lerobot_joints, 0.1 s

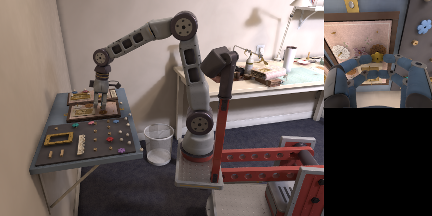R joints 2 7 111 6 52 -115, 802 4 862, 18 7 -98, -34 94 1, 22, tips 18 -20 131, 18 18 131, -18 7 127, -18 -7 127. Torso joints 153. Base. Camera 387 1019 1382, 9 -89 -44, -99 -11 0
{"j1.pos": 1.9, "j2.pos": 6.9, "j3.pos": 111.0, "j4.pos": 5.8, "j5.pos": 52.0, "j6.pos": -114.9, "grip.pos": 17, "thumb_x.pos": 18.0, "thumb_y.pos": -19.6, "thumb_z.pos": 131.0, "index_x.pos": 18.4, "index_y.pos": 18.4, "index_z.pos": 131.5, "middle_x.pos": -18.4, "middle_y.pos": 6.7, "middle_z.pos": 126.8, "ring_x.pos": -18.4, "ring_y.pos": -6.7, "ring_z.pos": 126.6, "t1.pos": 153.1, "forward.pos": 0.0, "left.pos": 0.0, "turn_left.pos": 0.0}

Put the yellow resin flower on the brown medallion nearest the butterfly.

{"j1.pos": 1.8, "j2.pos": 6.9, "j3.pos": 111.1, "j4.pos": 5.7, "j5.pos": 51.9, "j6.pos": -114.5, "grip.pos": 6, "thumb_x.pos": 18.1, "thumb_y.pos": -12.6, "thumb_z.pos": 127.1, "index_x.pos": 18.4, "index_y.pos": 6.5, "index_z.pos": 125.5, "middle_x.pos": -18.4, "middle_y.pos": 5.0, "middle_z.pos": 125.9, "ring_x.pos": -18.4, "ring_y.pos": -5.2, "ring_z.pos": 125.7, "t1.pos": 153.1, "forward.pos": 0.2, "left.pos": 0.1, "turn_left.pos": 0.0}
